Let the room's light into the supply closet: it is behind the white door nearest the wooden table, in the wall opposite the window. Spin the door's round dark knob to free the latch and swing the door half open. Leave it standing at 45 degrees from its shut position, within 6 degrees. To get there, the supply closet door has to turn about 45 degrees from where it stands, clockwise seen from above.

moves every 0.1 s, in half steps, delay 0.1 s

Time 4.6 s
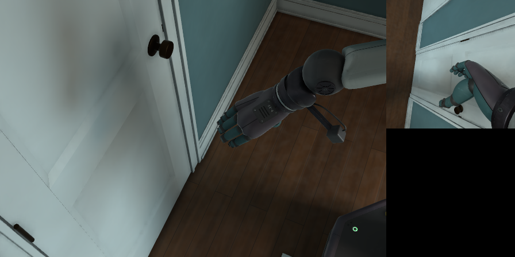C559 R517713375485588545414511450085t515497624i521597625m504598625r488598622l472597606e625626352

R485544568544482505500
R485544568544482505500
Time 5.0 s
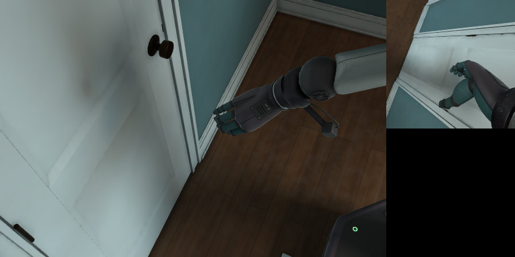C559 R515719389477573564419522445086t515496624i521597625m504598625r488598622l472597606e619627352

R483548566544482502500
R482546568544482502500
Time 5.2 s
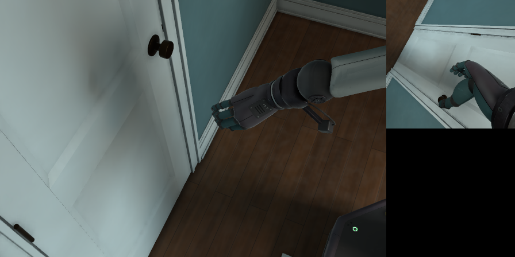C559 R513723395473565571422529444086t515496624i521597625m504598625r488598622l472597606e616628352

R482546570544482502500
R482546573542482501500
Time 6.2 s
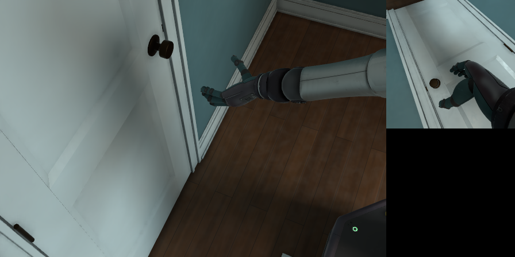C559 R504739430449514585439564453086t515496624i521597625m504598625r488598622l472597606e584645351

R466546580538474494500
R465544579536472491500e446572574
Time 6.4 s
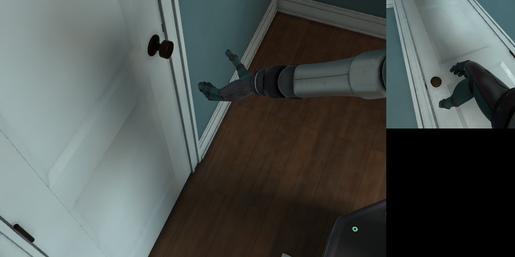C559 R501743438443505582444571457086t515496624i521597625m504598625r488598622l472597606e577651354

R462542578534470489500e457570585
R456540578530466488500e466570591
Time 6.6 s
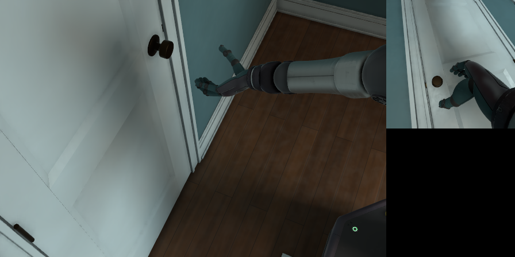C559 R497746445436498577450577460086t515496624i521597625m504598625r488598622l472597606e571657358

R450538573526462486500e474570597
R446534568520460486500
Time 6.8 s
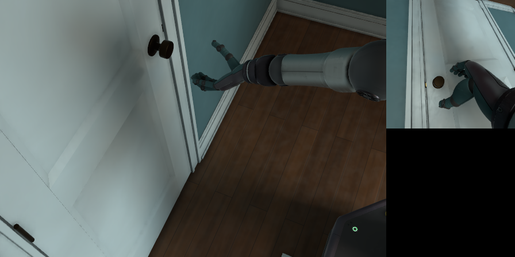C559 R493749452429494570457582462086t515496624i521597625m504598625r488598622l472597606e568663365

R447528557513462488500
R450520543503464489500
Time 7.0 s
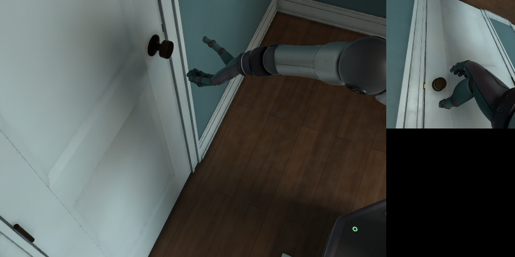C559 R488752457420494560465586463086t515496624i521597625m504598625r488598622l472597606e566669372

R457514527499468490500
R464508518495474491500
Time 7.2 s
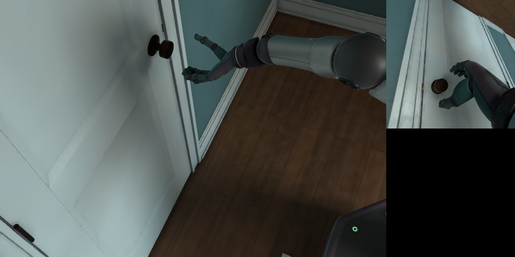C559 R484754461414496552471587460086t515496624i521597625m504598625r488598622l472597606e566673378

R477506508494482494500
R487504501
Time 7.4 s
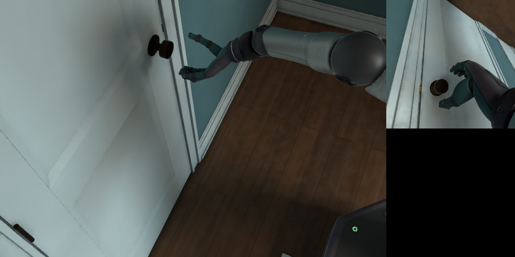C559 R481754462411499545477587456086t515496624i521597625m504598625r488598622l472597606e566677383

hold
hold
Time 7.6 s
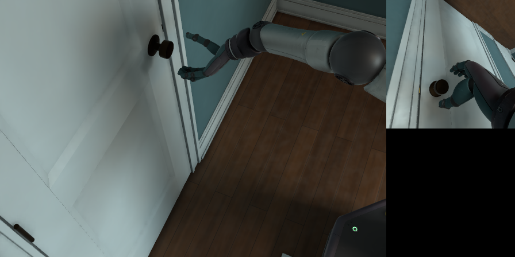C559 R480755463410500543478587455086t515496624i521597625m504598625r488598622l472597606e566678384

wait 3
R497502494
hold
hold
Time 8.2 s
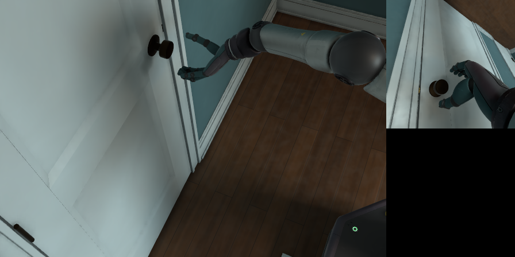C559 R480755463410500543478587455086t515496624i521597625m504598625r488598622l472597606e566678384

hold
R499502496
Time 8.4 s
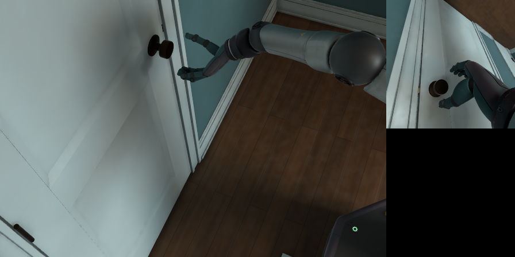C559 R480755462410500543478587455086t515496624i521597625m504598625r488598622l472597606e566678384

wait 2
R479502501500498500500t500506500i500495500m500495500r500495500l500495502
R455502508501496499500
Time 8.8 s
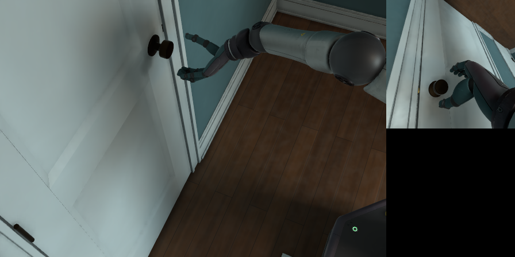C559 R479755462410500543478587455086t515496624i521597625m504598625r488598622l472597606e566678384

R429502518t500506500i500495500m500495500r500495500l500495502
R419502525t500505500i500495500m500495500r500495500l500494501
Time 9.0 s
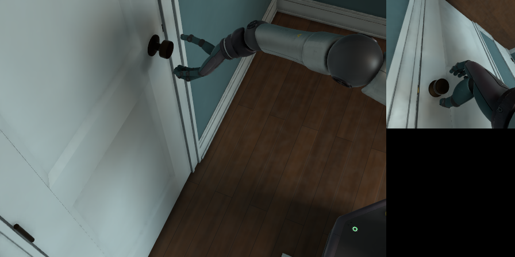C559 R475755463409500541479587455076t515502624i521593625m504594625r488594622l473591609e565681385

R423502527t500506500i500495500m500495500r500495500l500496500
R436502523i500495500m500495500r500495500l500497500
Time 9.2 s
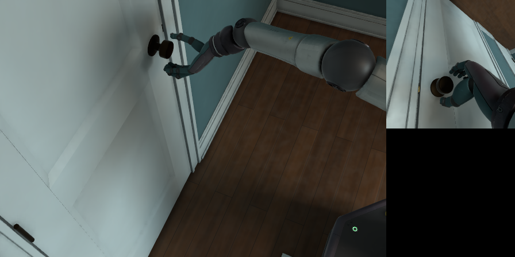C559 R468755466409500541480587455071t515504624i521590625m504591625r488591622l473587610e564687387

R454502513t500505500i500495500m500495500r500495500l499501499
R472502505t500505500i500495500m500495500r500495500l499503498
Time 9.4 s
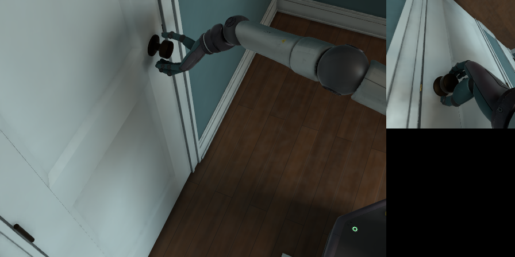C559 R462755468409500541480587455065t515507624i521587625m504588625r488588622l473583611e563693390

R487502501t500505500i500495500m500495500r500495500l499503498
Rt500505500i500495500m500495500r500495500l499507498
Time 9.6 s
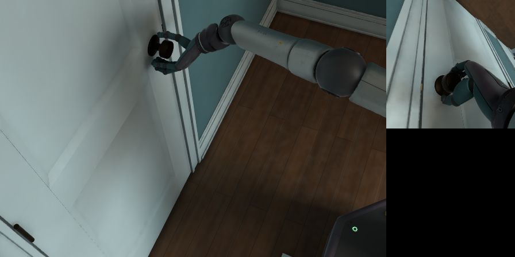C559 R460755469409500541480587455059t515510624i521584625m504585625r488585622l473582611e563697391

Rt500504500i500495500m500495500r500495500l499508498
Rt500504500i500495500m500495500r500495500
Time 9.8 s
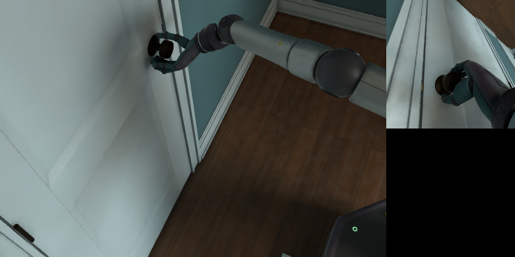C559 R460755469409500541480587455053t515513624i521581625m504582625r488582622l473584611e563698392

Rt500504500i500495500m500495500r500495500
Rt500504500i500495500m500495500r500495500
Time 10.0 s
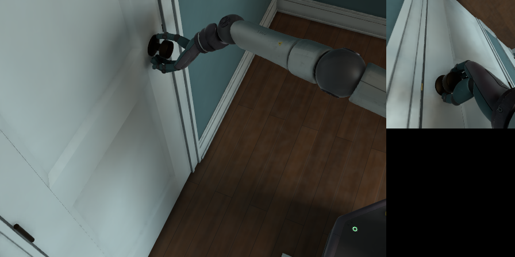C559 R460755469409500541480587455048t515515624i521578625m504579625r488579622l472589609e563698392

Rt500504500i500495500m500495500r500495500
Rt500503500i500495500m500495500r500495500
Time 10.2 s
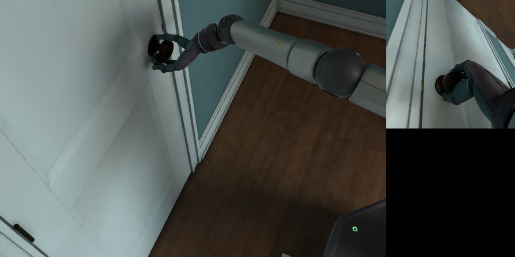C559 R460755469409500541480587455042t515518624i521575625m504576625r488576622l472590609e563698392

Rt500503500i500495500m500495500r500495500
Rt500503500i500495500m500495500r500495500
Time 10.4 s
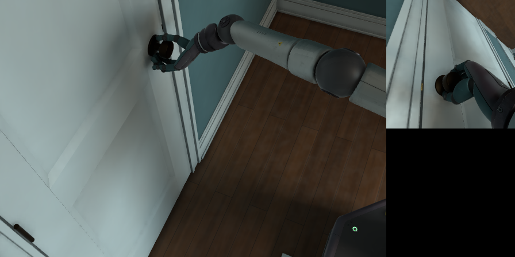C559 R460755469409500541480587455037t515519624i521572625m504573625r488573622l472590609e563698392

Rt500498500i500495500m500495500r500495500
Ri500501500m500495500r500495500
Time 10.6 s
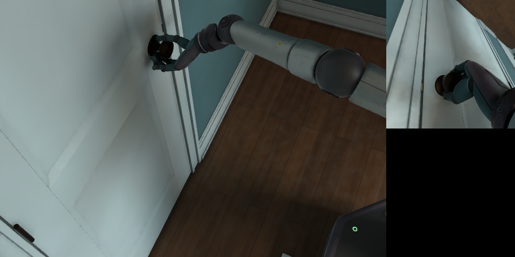C559 R460755469409500541480587455034t515521624i521570626m504570625r488570622l472590609e563698392

Ri500501500m500495500r500495500
Rm500495500r500495500
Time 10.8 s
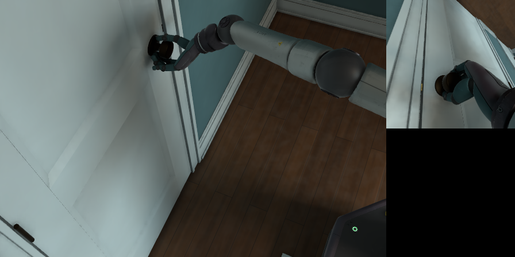C559 R460755469409500541480587455035t515518624i521570626m504567625r488567622l472590609e563698392

Rm500495500r500495500
Rt500502500i500498500m500500499r500497500
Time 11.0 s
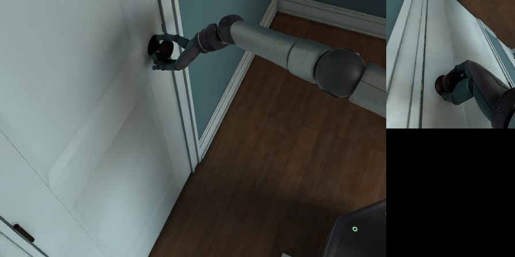C559 R460755469409500541480587455034t515518624i521571626m504564625r488564622l472590609e563698392

Rt501514498i500492498m500498499
Rt502529492i500484495m500495497l500499500
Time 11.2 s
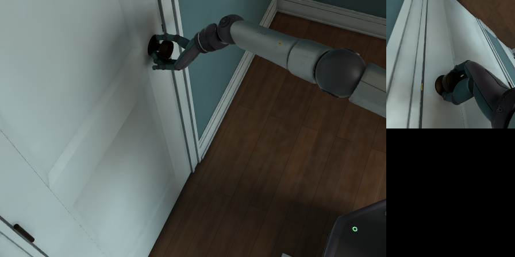C559 R460755469409500541480587455032t515519624i521571626m504562625r488562622l472590609e563698392

Rt504540484i499478492m500490496l500498501
R501502496506500497500i499478493
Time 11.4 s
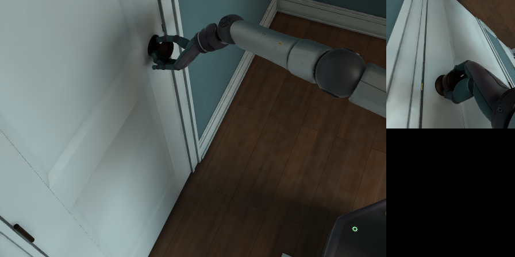C559 R460755470409500541480587455022t516527623i521568624m504559623r488562622l472589609e563698392

R503504494521500491500i499477493m500493498r500498500l500498501
R503506494543500481500t503531488
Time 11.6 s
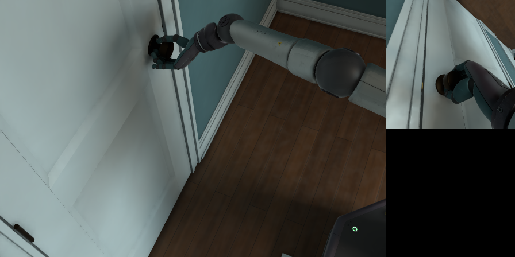C559 R460754470409500541481588456018t516529622i521567624m504557623r488562622l472588609e563698392

R502508493571500470500i499476492
R503508494591502462500t502532487l500501500
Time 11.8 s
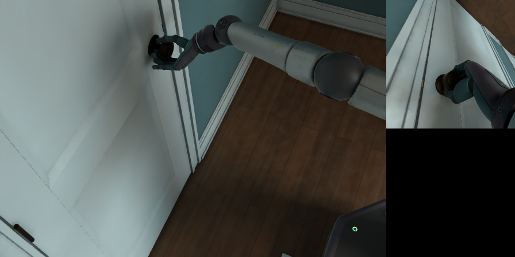C559 R459755469409501541486594468018t517529622i521568624m504556623r488560622l472587610e562697389

R503510494601502458500
R503508494597502459500
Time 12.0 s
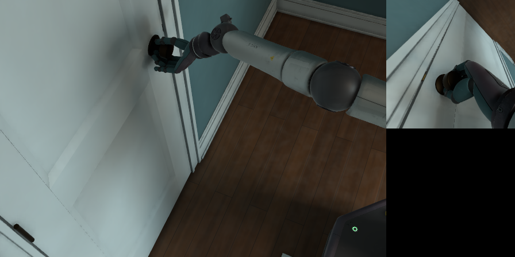C559 R459755469409501541498600494018t517529622i521567624m504556623r488560622l472587610e559697382

R507506493578502466500
R511506492558502474500
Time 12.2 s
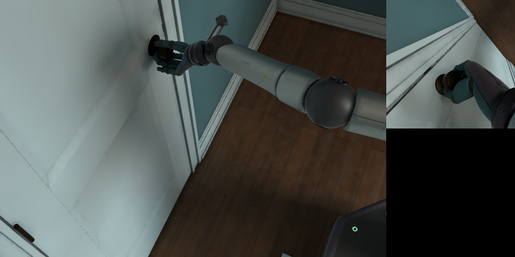C559 R459755469409501541510597521018t518528622i521567624m504556623r488560622l472588610e556699374

R517504489540504484500
R521504488529504489500t497533487i500476493
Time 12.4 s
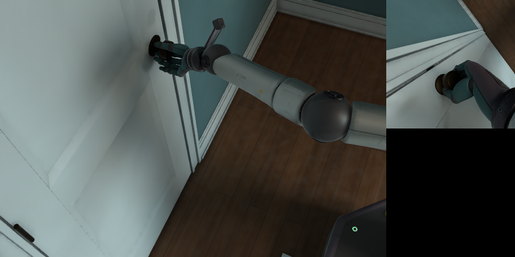C559 R460755469409501541517592535018t521528622i520568624m504555623r488560622l472588610e554702368

R519502490
Rt492533486m501497498
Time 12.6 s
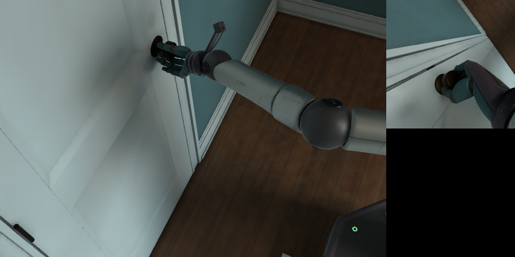C559 R462756468410501543520589540018t523528622i520568624m504554622r488560622l472588610e553703364

Ri500478494
R497502500507500499500
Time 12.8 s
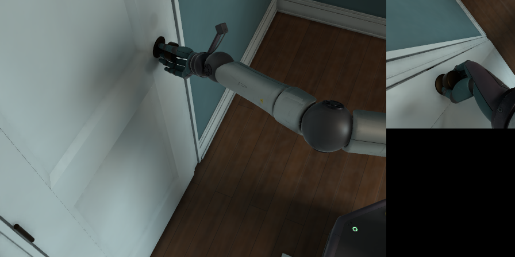C559 R463756467410501543521589541018t522529622i520568624m504555622r488560622l472588610e553702363

Rt492532487
hold
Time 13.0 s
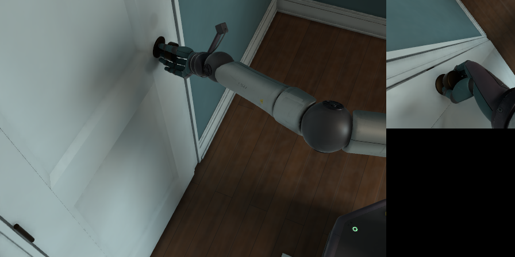C559 R463755467410501543521589541018t522529622i520568624m504556622r488560622l472588610e553702363

R509502495506502500500t491532487
R523502486506504500500
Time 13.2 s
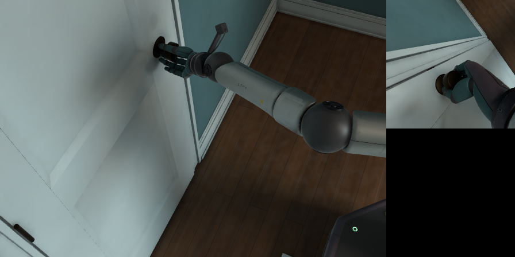C559 R463755467410501543521588542018t522529622i520568624m504556622r488560622l472588610e553703362

R543502475504508501500t490532487m501495498
R560502464500512503500
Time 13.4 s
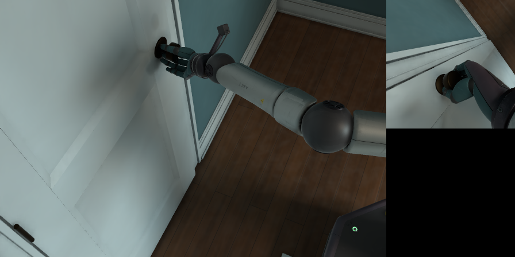C559 R465755466410501545521589541018t521529622i520568624m504556622r488560622l472588610e553701361

R573504452491516505500
R582504444486520508500t490533486
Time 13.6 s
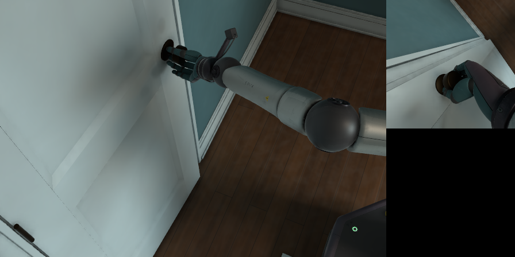C559 R471755463412501548522590539018t520528622i520568624m504556623r488560622l472588610e553695359

R590504435480522514500
R598502426477524519500
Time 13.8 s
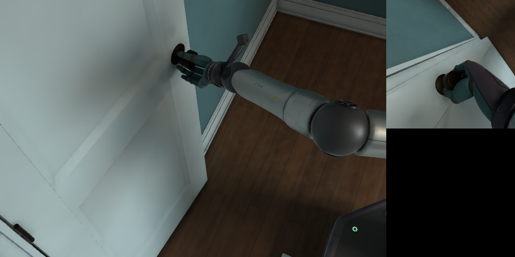C559 R478755458415502553522592532018t518528622i521567624m504556623r488560622l472588610e555689353

R604502414475526524500
R605502407474528525500
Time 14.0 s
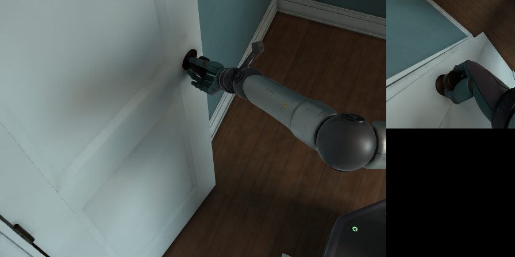C559 R487755452419502558519596523018t514528622i522567624m504557623r488560622l472588610e555686344

R602502402474528528500t496532487i499480494m501493497
R600502399474528528500
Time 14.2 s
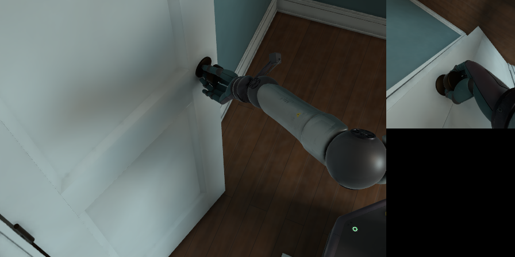C559 R496755444424502564514598513018t513528622i522567624m504557623r488560622l472588610e558684335

R595502394475530529500t498532487i498478493
R593502389477530531500
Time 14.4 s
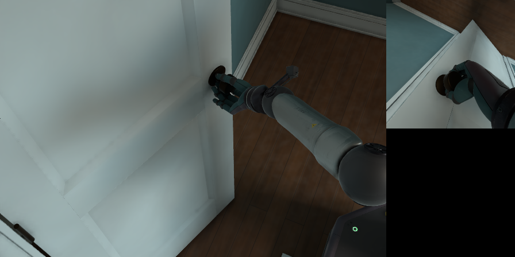C559 R505755436429502570507600504018t511529622i523566624m504558623r488560622l472588610e561681326

R590502386478530532500t501531488i497479494m501492496
R586502381480530534500
